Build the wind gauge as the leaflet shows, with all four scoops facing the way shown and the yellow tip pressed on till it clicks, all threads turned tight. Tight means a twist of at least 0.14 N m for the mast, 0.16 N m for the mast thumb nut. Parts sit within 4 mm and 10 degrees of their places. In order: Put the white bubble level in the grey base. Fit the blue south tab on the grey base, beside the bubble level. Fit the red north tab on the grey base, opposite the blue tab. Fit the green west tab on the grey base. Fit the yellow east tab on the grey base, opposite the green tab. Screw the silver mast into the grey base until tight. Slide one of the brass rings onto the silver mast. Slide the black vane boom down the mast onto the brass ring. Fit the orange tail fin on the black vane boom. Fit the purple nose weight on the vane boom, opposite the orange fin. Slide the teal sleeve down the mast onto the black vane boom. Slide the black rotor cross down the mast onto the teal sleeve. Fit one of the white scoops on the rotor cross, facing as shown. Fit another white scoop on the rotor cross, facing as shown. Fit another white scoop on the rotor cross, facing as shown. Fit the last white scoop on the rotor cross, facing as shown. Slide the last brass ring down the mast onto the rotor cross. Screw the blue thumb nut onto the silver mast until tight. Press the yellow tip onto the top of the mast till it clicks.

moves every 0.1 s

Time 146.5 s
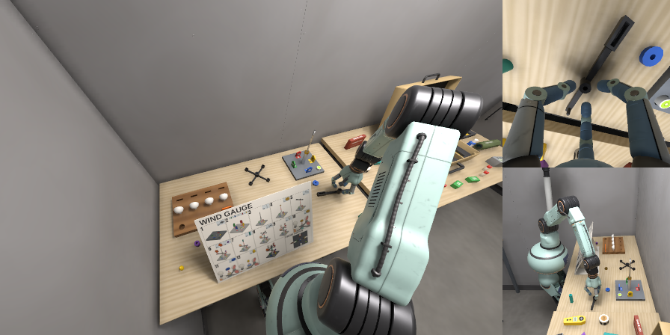C552 R614685358500600500485500599038t500473647i524514647m476513647e584552315

R503516500500501500500
R501512500
R500507500
hold
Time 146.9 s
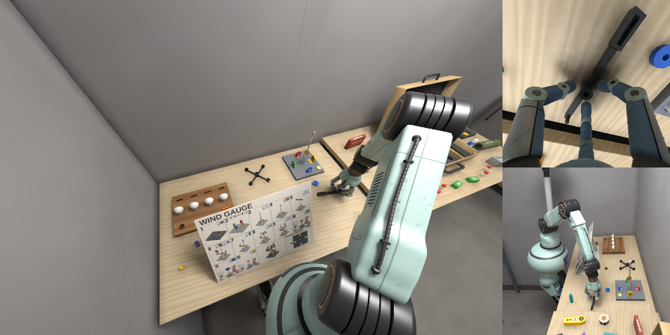C552 R614689359500600500485500599038t500473647i524514647m476513647e586556317

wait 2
Rt500506500i496497500m505497500
hold
Rt500506500i496497500m505497500
Rt500506500i495497500m505497500
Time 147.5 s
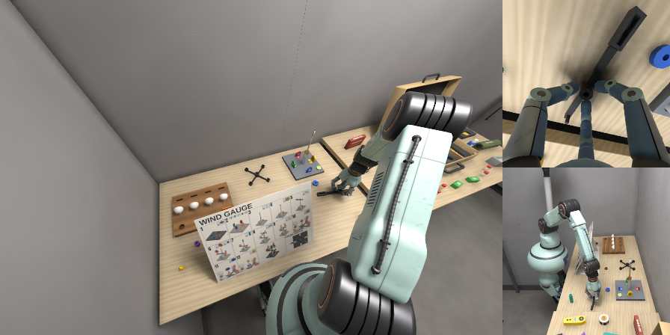C552 R614689359500600500485500599028t500479647i520511647m481511647e586556317

Rt500506500i495498500m505497500
Rt500506500i495498500m505497500
Rt500506500i495497500m505497500
Rt500503498i496498498m504498498
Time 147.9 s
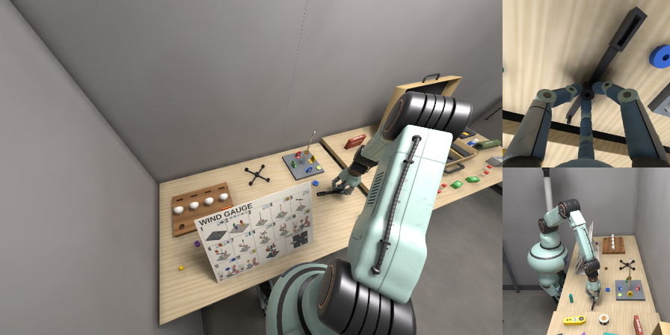C552 R614689359500600500485500599019t500485648i516510648m485509648e586556317

Rt500507496i491495495m509495495
Rt500510494i486492492m514492492
Rt500511494i486491492m515492491
hold
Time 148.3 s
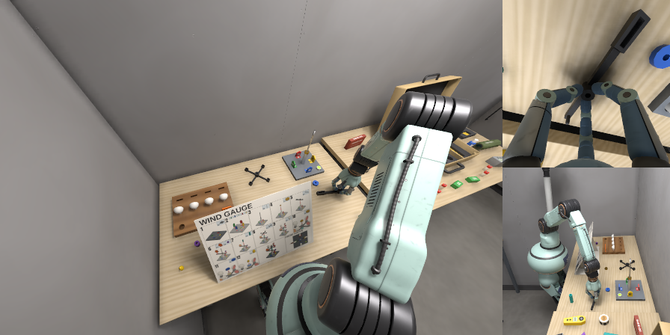C552 R614689358500600500485500599016t500486646i516509647m485508647e586556317

Rt500510495m514493492
hold
hold
R499491500
R499480501
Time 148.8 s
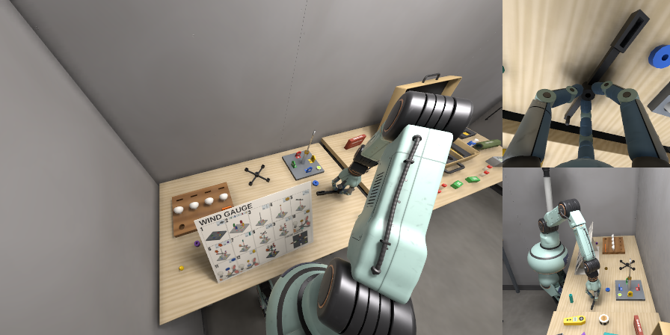C552 R614688358500600500485500599016t500486646i516509647m486508646e585555316

R496469505
R493461509
R488454514500499501500
R485449519501498501500
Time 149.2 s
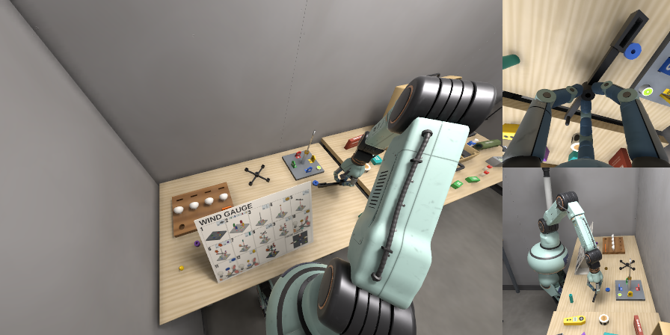C552 R611671362499600500485500599016t500486646i516509647m486508646e580545312

R483449521500498501500
R481450522500498501500t500509496i485492492m514494493
R481451524500497500500
R481451524500497500500
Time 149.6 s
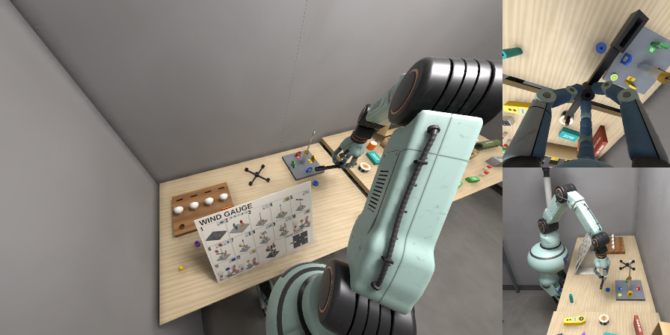C552 R603649372499600501481499598016t500486646i516509647m486508646e572537307

R480451524500497500500
R480451525499497500500
R479453526499497500500
R478454528500497500500
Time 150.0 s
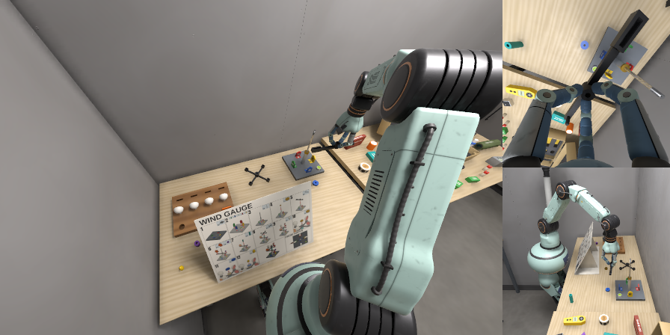C552 R595630381499600500477500597016t500486646i516509647m486508646e566535306

R476458529500497500500
R474462531500497500500
R473475532500496500500
R475489530500496500500
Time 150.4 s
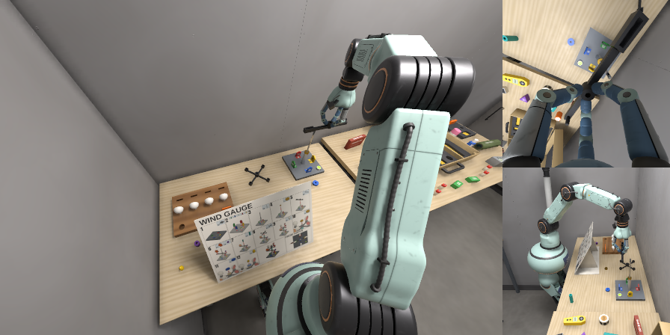C552 R584612394500600500472500596016t500486646i516509647m486508646e562539312

R479504526500497500500m514495493
R484514519500498500500
R491517510
R497514503
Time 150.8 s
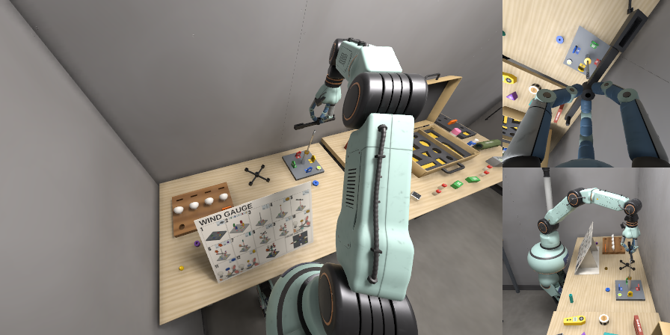C552 R575615404500600499468501595016t500486646i516509647m486508646e560548319

R500508500
hold
hold
hold
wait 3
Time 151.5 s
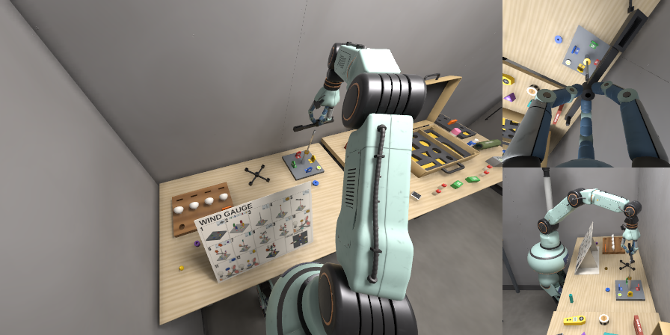C552 R575617404500600500468500595016t500486646i516509647m486508646e560548319

hold
R501501500
hold
R500500500i484493491m514495493
hold
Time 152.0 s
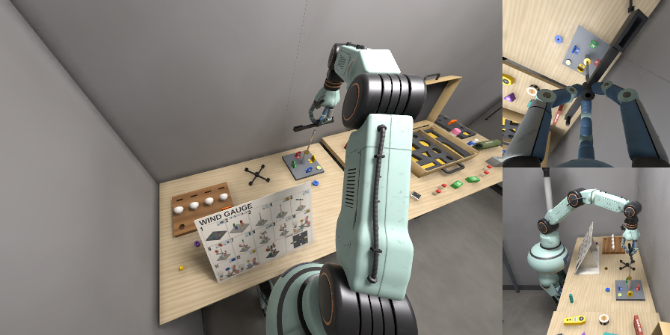C552 R575617404500600500468500595016t500486646i516509646m486508646e560548319

R500500500
R500502500501499502500
R501505499501499503500
R501505499501499503500
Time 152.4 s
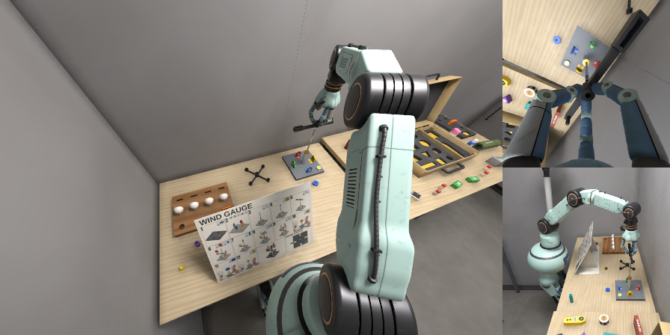C552 R575619404497600501467498595016t500486646i515509646m486508646e561547319

R500506500
R500506500
R500506500
R500505500
